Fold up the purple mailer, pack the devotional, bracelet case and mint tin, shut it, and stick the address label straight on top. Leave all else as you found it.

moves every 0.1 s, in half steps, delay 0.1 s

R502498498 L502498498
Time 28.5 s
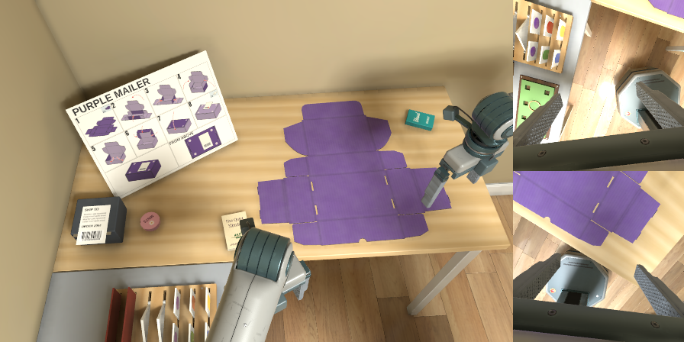C556 R606716383500600500588500547128e687660403 L497706309500600500588500547128e478653228

R502496498 L502494498
R502486498e498490500 L504484498e500486504
R504472500e500476500 L504470500e500470504
R504456500e500460500 L504456500e500456506
R504444498e500452500 L502444498e500450506
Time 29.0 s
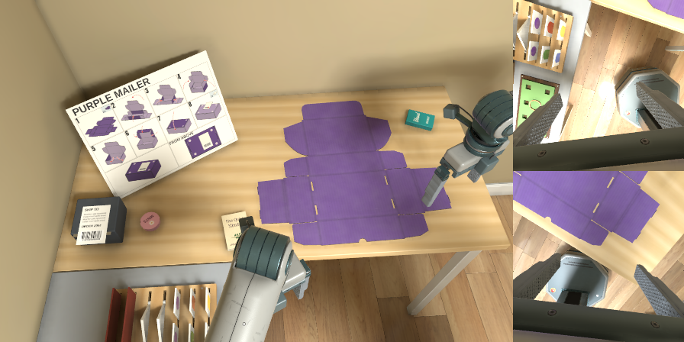C556 R606713383500600500588500547128e688656403 L497703309500600500588500547128e478649228

R502440498e498448500 L502440498e500446506
R502440498e498448500 L502440498e500444504
R502442500e498448500 L502442500e500444506
R504446500e498450500 L504444500e500446504
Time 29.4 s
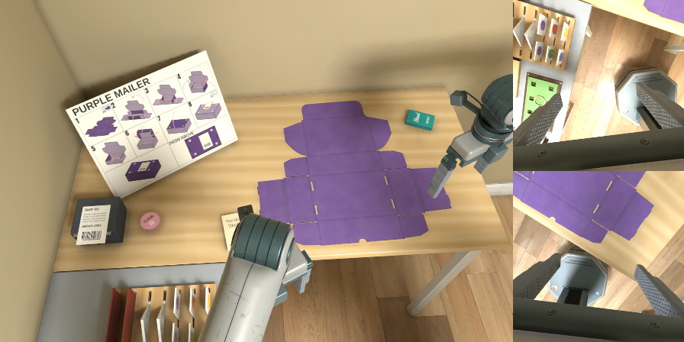C556 R606703383500600500588500547128e687646403 L497692309500600500588500547128e478639228

R504448500e498452500 L504446500e500448504
R504452498e498454502 L504450498e500450504
R502448498e498452502 L502448498e500448504
R502448498e498452502 L502448498e500448504
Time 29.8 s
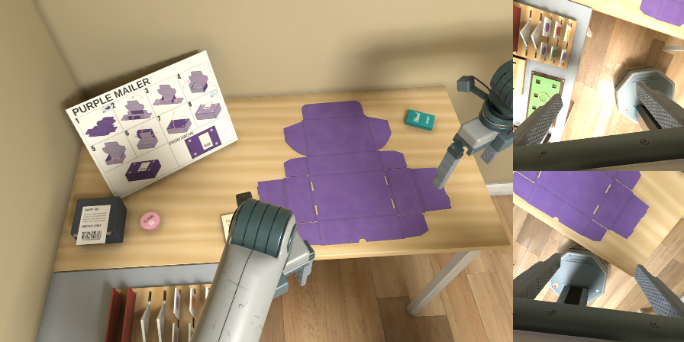C556 R606694383500600500588500547128e687637403 L497683309500600500588500547128e478630228

R502448498e498452500 L502448500e500448504
R504450498e500454500 L504448500e500450506
R504452500e500456500 L504450500e500452504
R504456500e500458502 L504454498e500454504
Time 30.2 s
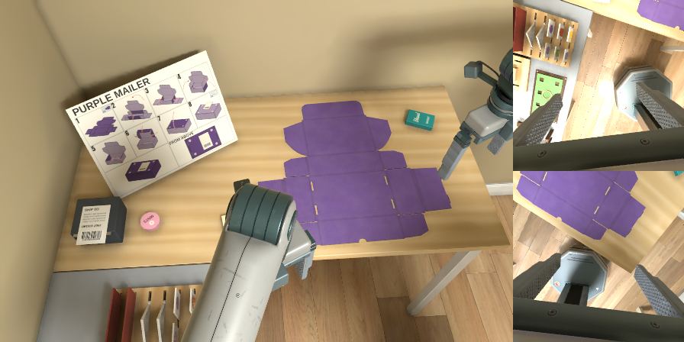C556 R606685383500600500588500547128e687628403 L497674309500600500588500547128e478621228

R502458500e498458502 L502458498e498454504
R502464498e498462504 L502464498e498456504
R502476498e498474502 L502476498e498470504
L504488498
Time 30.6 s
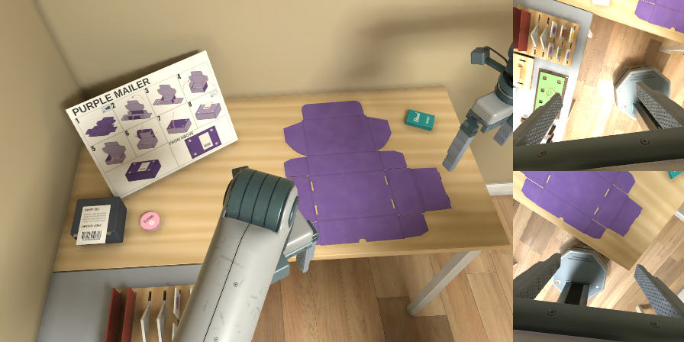C556 R606677383500600500588500547128e687621403 L497667309500600500588500547128e478614228

hold
hold
hold
hold
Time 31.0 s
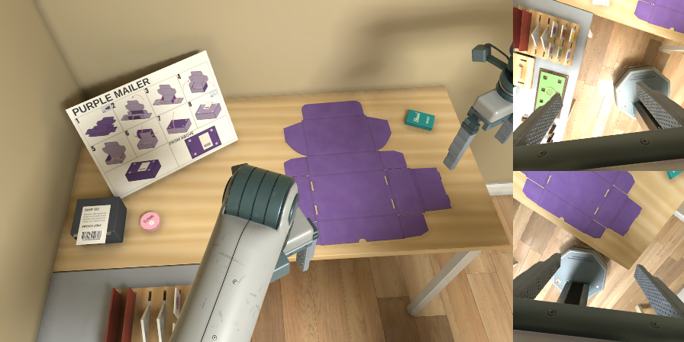C556 R606677383500600500588500547128e687621403 L497666309500600500588500547128e478613228

hold
B504505495
B511513487
B519522477
B527530469
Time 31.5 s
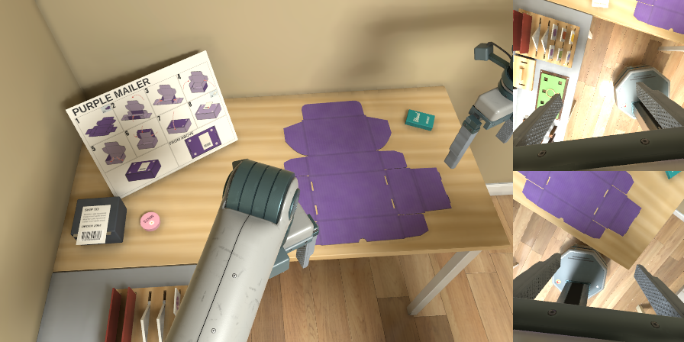C556 R606677384500600500589500545128e686621403 L496665313500600500589500545128e471613235

B534537461
B539543456
B541546452
B543548449
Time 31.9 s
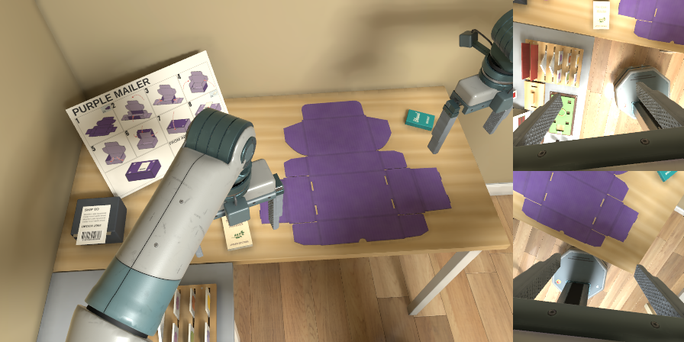C556 R599677394500600500594500534128e682621402 L481666337500600500594500534128e446613263

B544548448
B543547450
B540543454
B535539459
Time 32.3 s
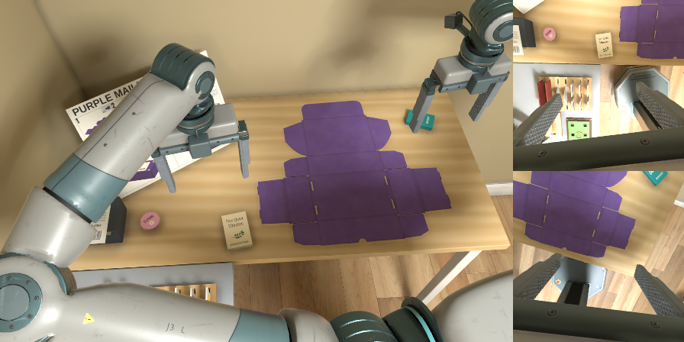C556 R593677406500600500598500519128e677621401 L468666367500600500598500519128e423613299

B529533465
B522525473
B515516482
B507508492
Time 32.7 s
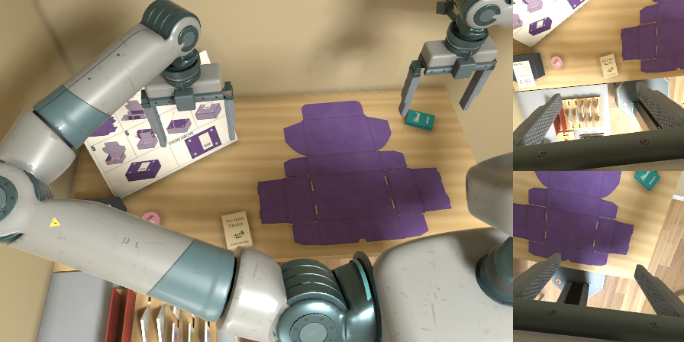C556 R590677414500600499600500509128e675621401 L462667388500600499600500510128e413613321

hold
hold
hold
hold
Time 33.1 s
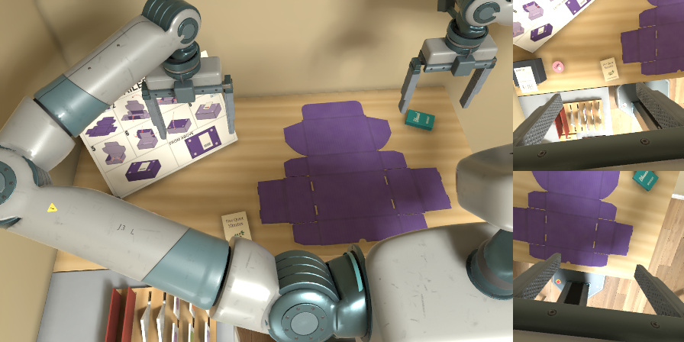C556 R591677414500600500600500509128e674620401 L462666389500600500600500509128e412613322

hold
hold
hold
hold
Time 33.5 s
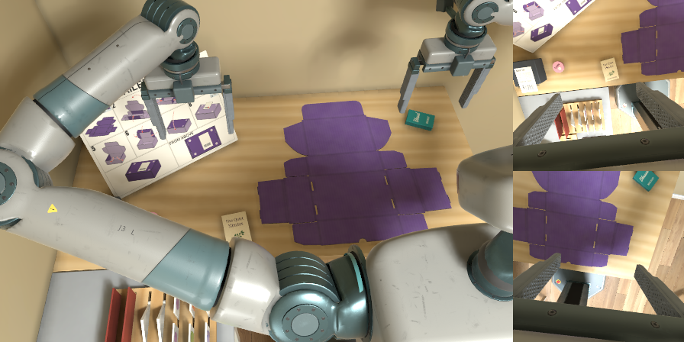C556 R590677415500600499600500509128e674621401 L462666389500600500600500509128e412613322

R491536486502524502500 L540528509504516494500
R477574477502548502492 L573562523506532490488
R471604469502566502500 L599586534509544486500
R471606467502568504488 L603588536511546484482e514512557
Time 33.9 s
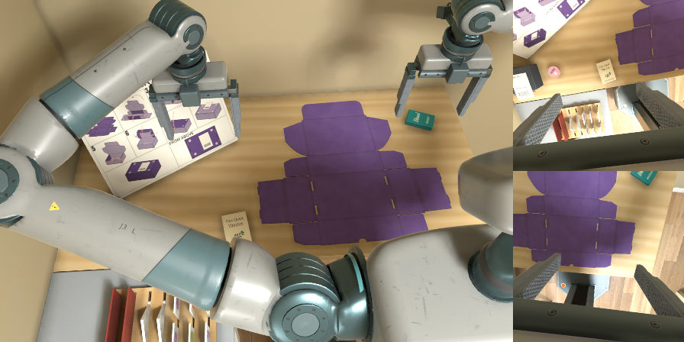C556 R589683412500600500600500496124e673623402 L467671391503600501600497501121e413614324

R475606459502570504500e481540517 L605588534511546482500e516514561
R478604453502570504492e477540517 L607588530511546482488e518516565
R480602449504570504500 L607588532513546482500e523524575
R482604447502570504492 L607588534513546482487e527526579
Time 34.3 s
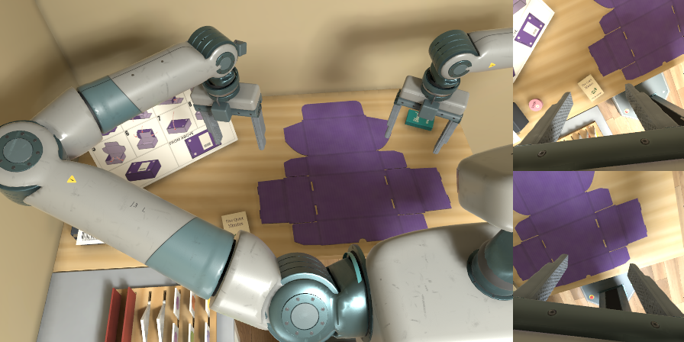C556 R583705405499600502586502449104e668632407 L488689398515599505594488469091e417617338

R482606445502568504500 L605588534513546482500e533530583
R484606441502570504491 L605588534511548482488
R482606435502570504500 L605588534511546482500
R483604431502570504492 L607588534511546482488
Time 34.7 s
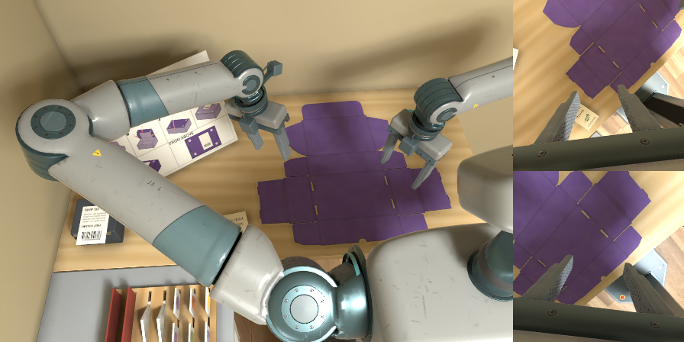C556 R580724395498600505557505418087e661644410 L506705404526596505579482442066e423623354

R481606429502570504500 L607590534513546482500e547558588
R480604433504566502492 L607590534513546482487e555562588
R478600445502550502500 L605590534513546482500e561570586
R473596463502532502500 L605588534511546482488e563580582
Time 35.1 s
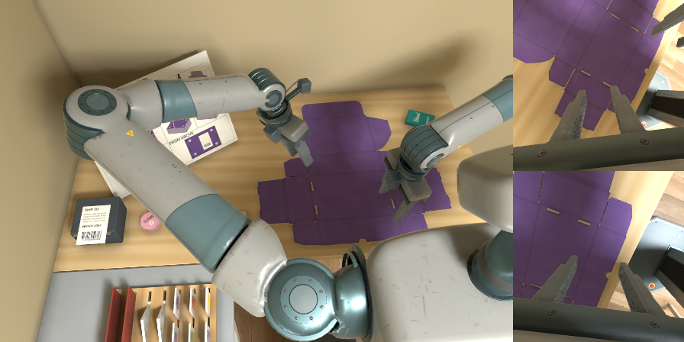C556 R576743384499600507519507402071e651662413 L524722411537593501558479421041e432634369

R471592479 L605588536513546482500e569586579
R472584489 L605590536513546482487e573592573
R482556495e484540495 L605590536513546482500e578596567
R492526498e496520496 L603590532511544482491e580602561
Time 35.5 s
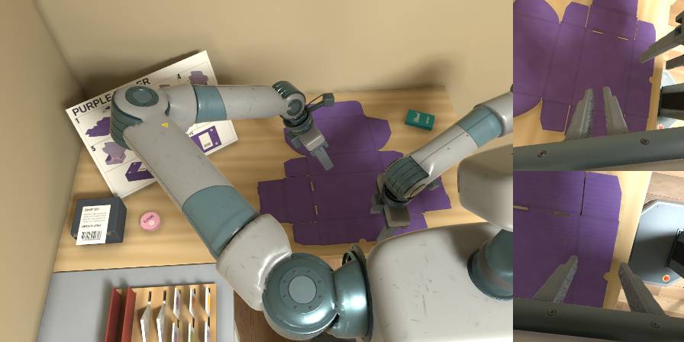C556 R571760380500600507509507401071e644675412 L543738417546589495530479407016e445649383

L595596520509534486500e580600549
L586602507508522492495e577594539
L566596498506510496500e565576528
L544580494504504498500e545560516
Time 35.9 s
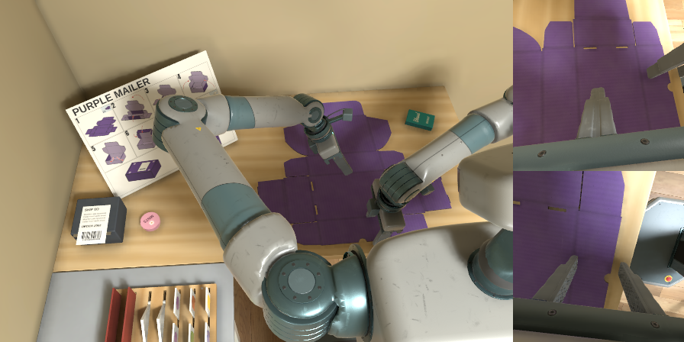C556 R570762380499600507509507401071e644675411 L559756420551586489509482402000e458665390

L522560495e528544507
L508544496e518534503
L500526498e508520500
hold
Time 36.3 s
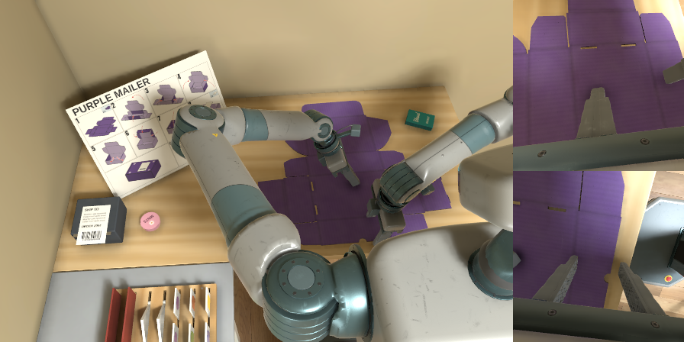C556 R570761380499600507509507401071e644675411 L563765420551585489508483402000e461670391

hold
hold
hold
hold
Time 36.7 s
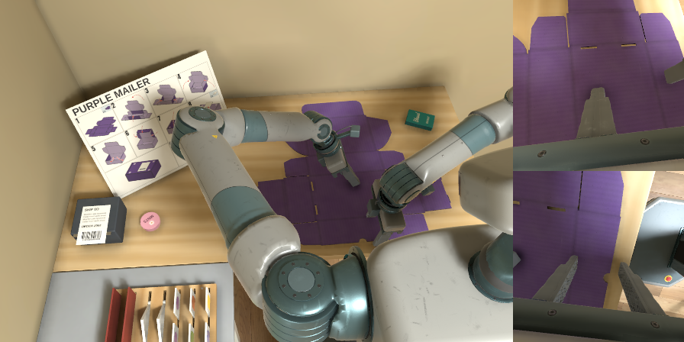C556 R570762380499600507509507401071e644675411 L563765420552585490508483402000e461670391

hold
hold
R502496500
hold
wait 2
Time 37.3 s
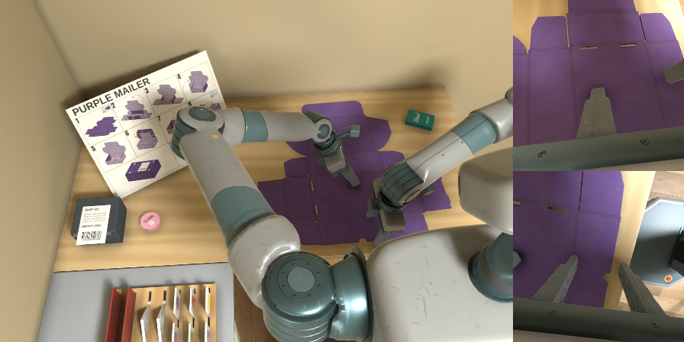C556 R570761380499600507509507401071e645675411 L563765420552585490508483402000e461670391

R500520504 L500522498
R498538510498502500500 L500526500
R498542512
R497528516
R499512524
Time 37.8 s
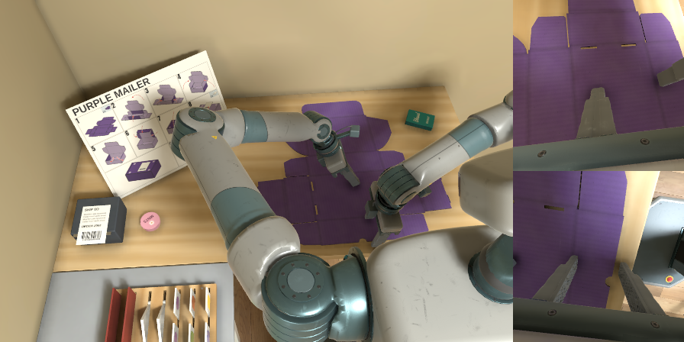C556 R570767381500600506508506401071e645679410 L563765420552585490508483402000e461671391

R499508532
R499502536504500500497
R499496532
R499486526 L500528496
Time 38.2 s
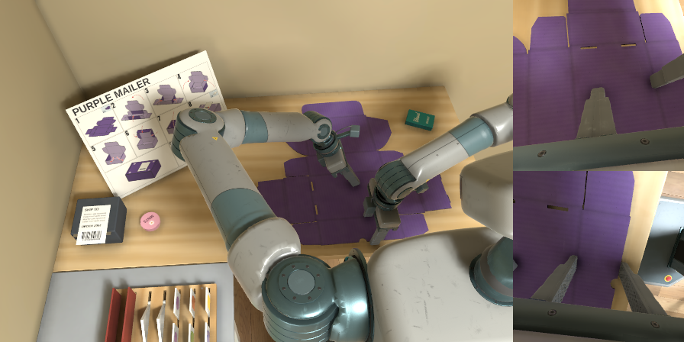C556 R570767384500600504509504400073e646678410 L563765421552585490509483402000e462671391

R497474520
R497462520
R497456524506502502507
R497452532e504456508
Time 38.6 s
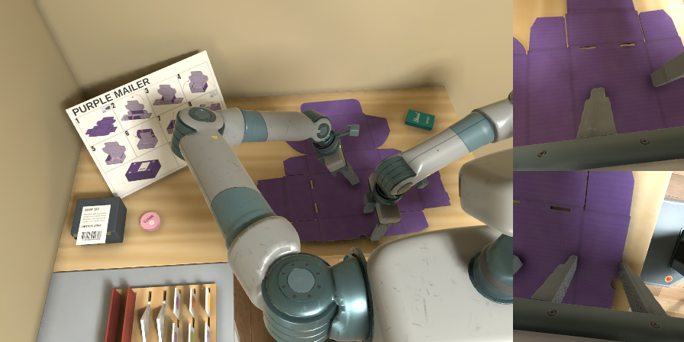C556 R570763385500600504509504401073e646674411 L563765421552585491509484402000e461670391

R497452538
R496456546
R496462544
R497464518
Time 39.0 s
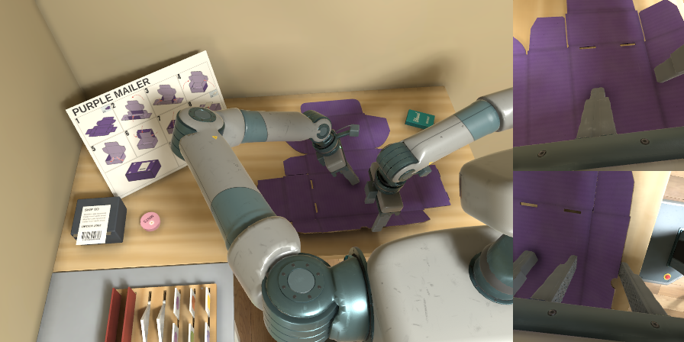C556 R569755389500600503509503400074e648667413 L563765421552585491509485402000e461670391

R501474486
R504512450
R507552432
R508578446
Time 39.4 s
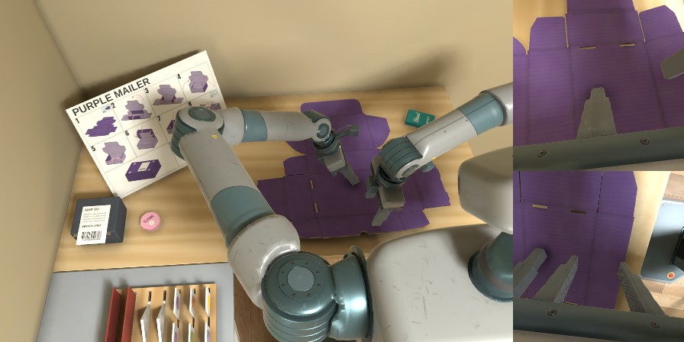C556 R569753386499600507508507401070e646670412 L563765421552585491509484402000e461670391

R503578472
R502554492
R502526498e498514496
Re498498500
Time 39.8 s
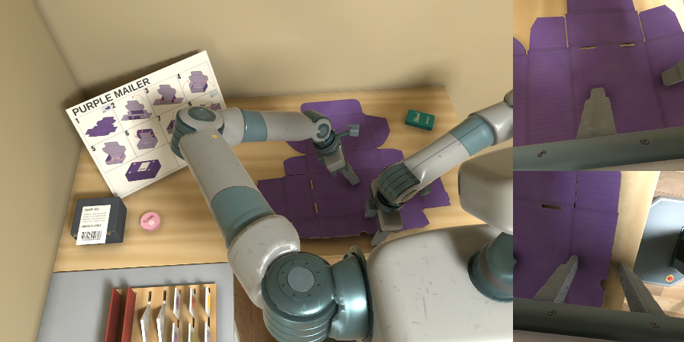C556 R570765381499600507508507401070e645678411 L563765421552585491509484402000e461670391

hold
hold
R499500516500498500500 L502522488
R499498532 L502518488
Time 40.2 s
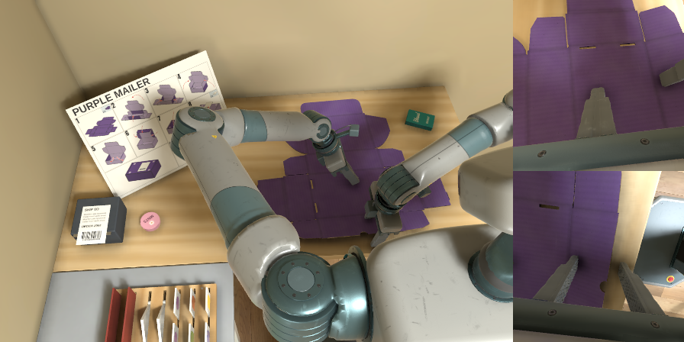C556 R570766381499600507508507401070e645678411 L563765421552585491509484402000e461670391

R499486538 L502516488
R499470530
R499456528
R499450534500500502500
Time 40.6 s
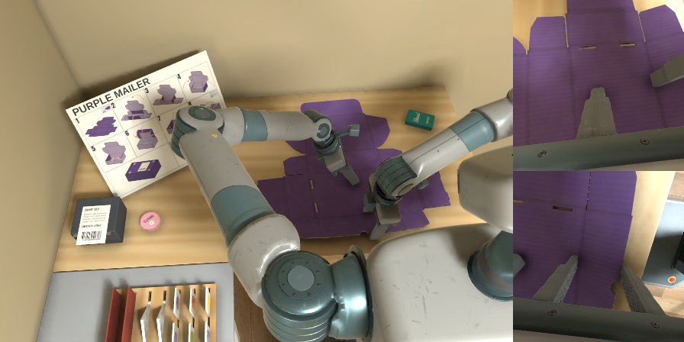C556 R569763387499600506509506401071e646673412 L563765421551585491509484402000e461670391

R501460538497500514500
R505476536495498528479
R511496530490498542500e629510463
R519510531490498548476e648526445
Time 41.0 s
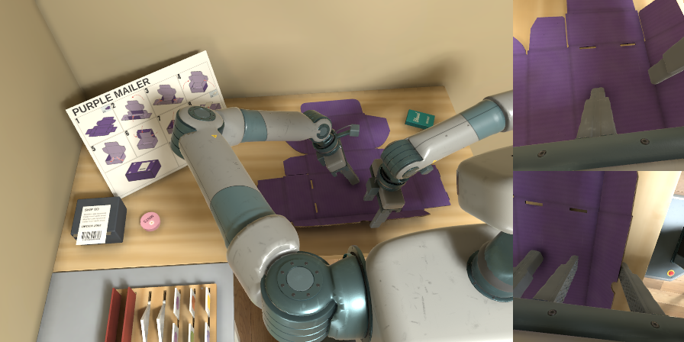C556 R569756392489599503509504401051e659670409 L563765421552585491509485402000e461670391

R519518519490500550500e642536435
R520520511492500546483e623538432
R512516504495500532500
R506510502497500516484 L500512490
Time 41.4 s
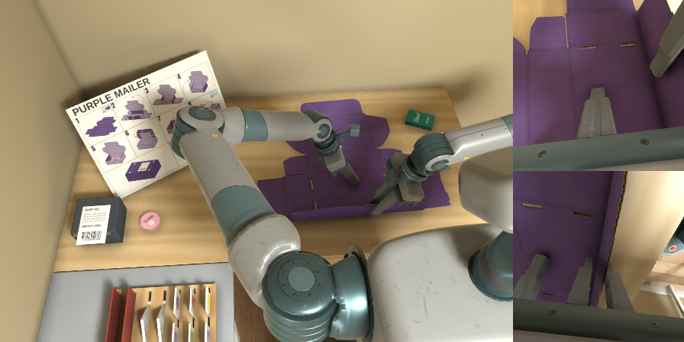C556 R572759395464593497509500400016e677675401 L563765421551585491509484402000e461670391

L500490504
L497470526496502502500
L493464576496502512500
L490474614493502522500e588482543
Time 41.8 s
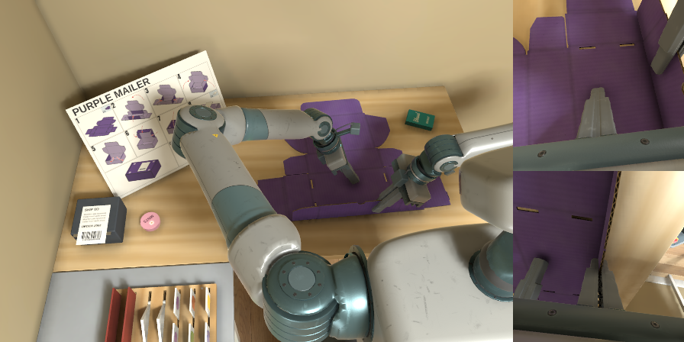C556 R572760395458591496509500400003e682676398 L563763424550586490508483402000e463669392

L492502604491504526500e603494542
R502500496 L493524570491504524500e597508534
R502488496 L495536532e563518518
R500472498 L496534512500500508500e536522507
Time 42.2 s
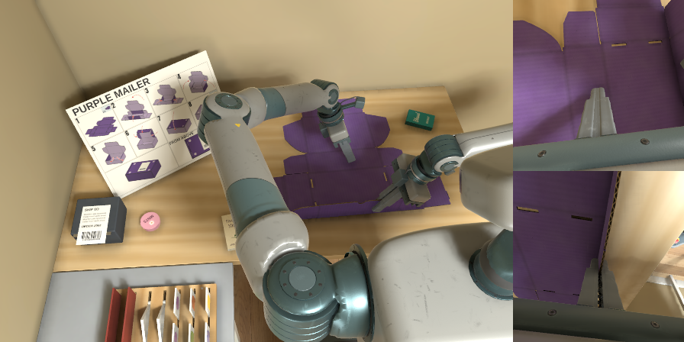C556 R573760396458591496509500400003e682676398 L561764441538591484509479403000e479669399

R498448502 L496524500e514518501
R496430508
R495422518
R495420528
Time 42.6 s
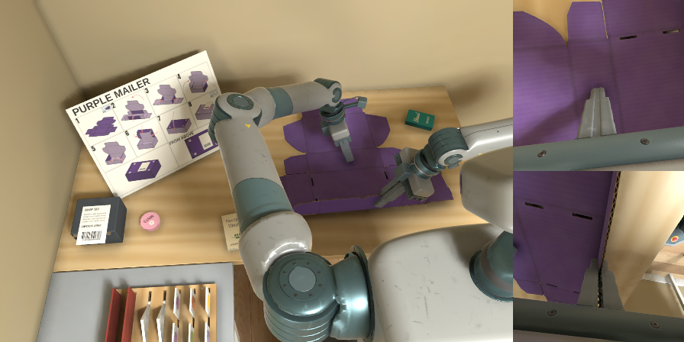C556 R573750397458591497509501400003e683669399 L561766442536592484509479403000e480669399

R495428532
R495442530e498456508
R496478510
R498514490
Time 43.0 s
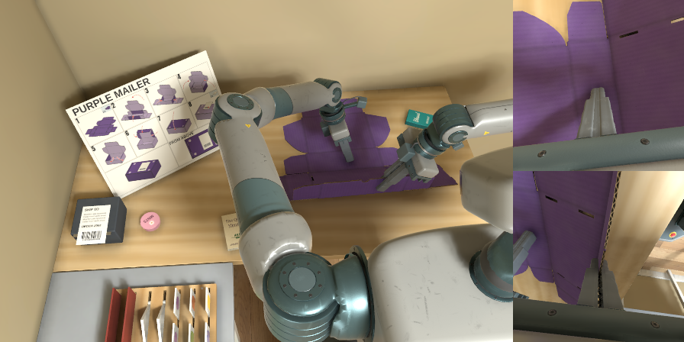C556 R572739402458591496509500400003e683662400 L561766442536592484509479403000e481669399

R501550472
R501572464 L496512500
R501584468 L486492507
R501582476e496556490 L471470519
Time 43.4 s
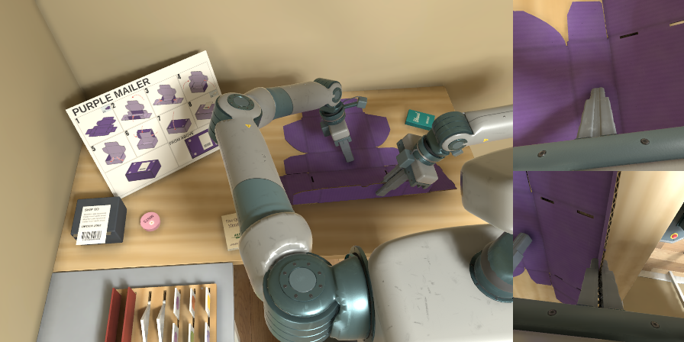C556 R572747398458591497509501400003e683670399 L561766442536592484509479403000e481669399

R501568484e494544492 L445456536502494508500
R500548490e496530494 L428450543503488516512
R500528492e496516498 L410456553505482526500
L400464558505478532529
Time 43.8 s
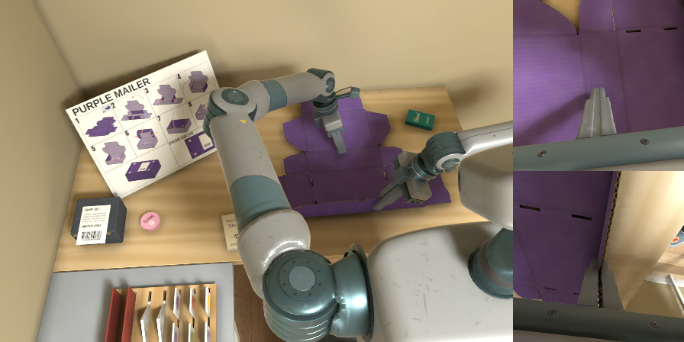C556 R572759396458591497509501400003e683676398 L551759449531594486515481403012e477662399

L395470566505476534500
L397474568505476534518e530468511
L405480571505476532500e545478516
L417488571505480528513
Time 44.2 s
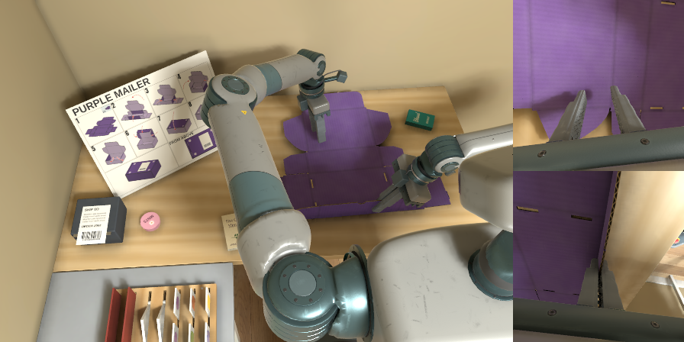C556 R572760395458591497509501400003e682676398 L533754461513599492532488406047e481655401

L441506572503486520500
L465522571502494510500
L484524553
L495516528
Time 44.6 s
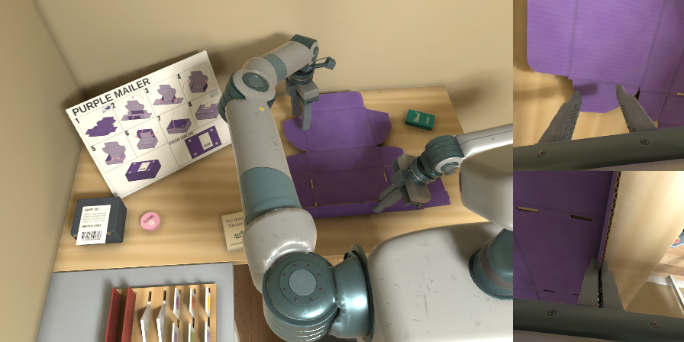C556 R572760395458591497509501400003e682676398 L523755474503600493540493409060e494662403

hold
hold
hold
hold
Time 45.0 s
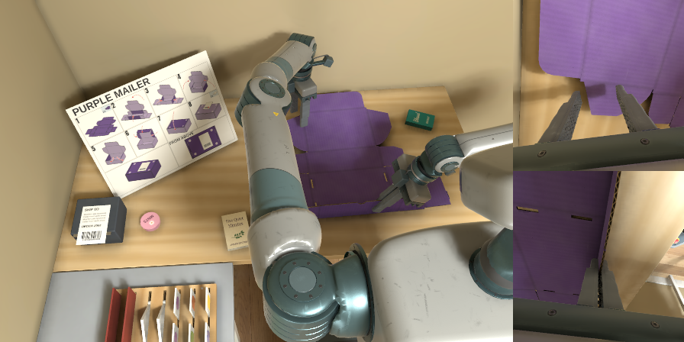C556 R573760395458591497509501400003e682676398 L523757477503600494540493409060e496663403

hold
L498498494
L498496492
hold
hold
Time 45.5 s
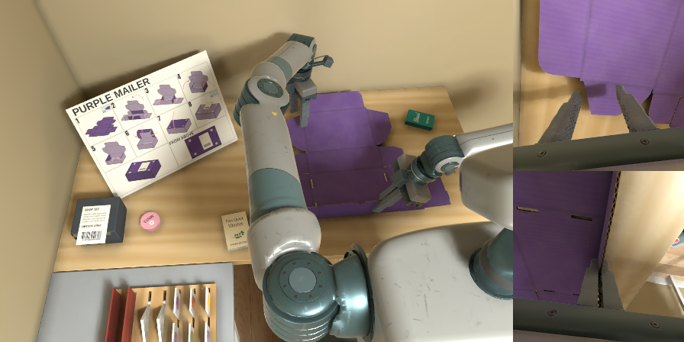C556 R573760395458591497509501400003e682676398 L523757476503600494540493409060e495663403

hold
L500504496
L500528498
L500552498
L502554494
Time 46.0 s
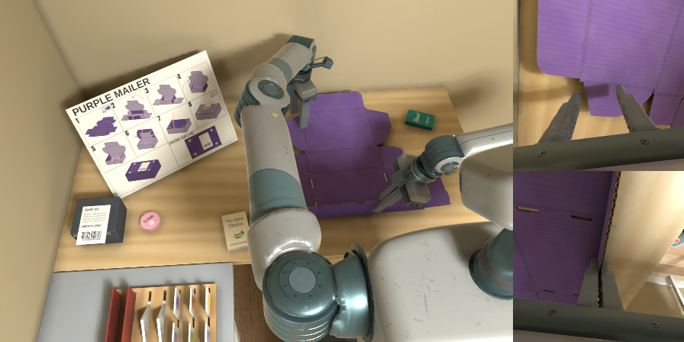C556 R573760395458591497509501400003e682676398 L523760476503600494540493409060e495664403

L502538488
L505518482
L507504476
L507482478e482476503
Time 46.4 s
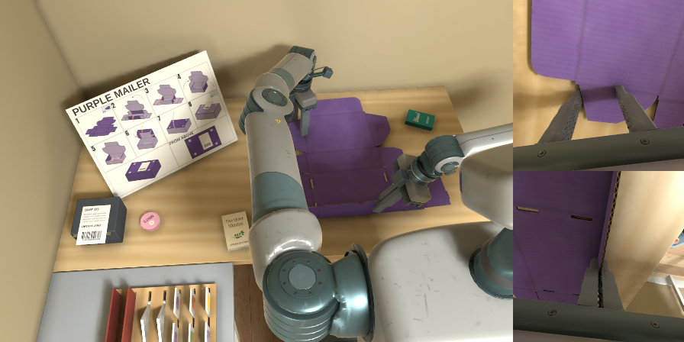C556 R573760395458591496509500400003e682676398 L523766475503600494540493409060e497669402

L505460482
L505434480
L505414474
L505400460500506494500
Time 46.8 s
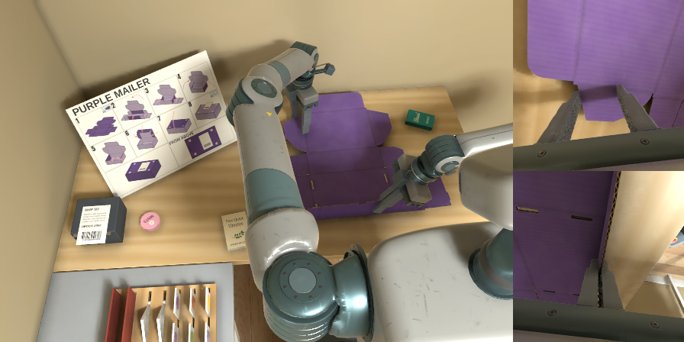C556 R573760395458591495510499400003e683676398 L524757472502600495541495409062e489659402

Re500504500 L504398444500512488500e415420481
L505410422503520482500e395428468
L506428404503526478500e391440460
L508458392503530478507
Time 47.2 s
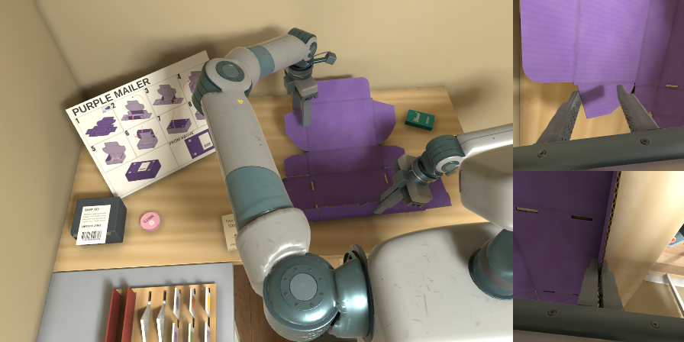C556 R573760394458591494511498401003e683676398 L523740463510600501532498405064e470644397

L512488390501532478490
L511516408505532476488
L508528434509528476474
L503542464507518482500
